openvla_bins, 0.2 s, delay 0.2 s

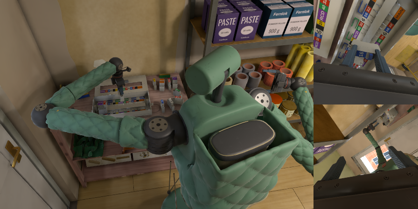R 633 -144 1350, -99 -12 7, -8 92 39, 110. L -241 -93 1495, 3 71 71, 43 63 -64, 44. Base. Camera 1139, -2 -71 -71

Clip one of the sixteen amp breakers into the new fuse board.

127 128 128 128 128 128 255 106 133 123 128 140 140 74 128 128 128
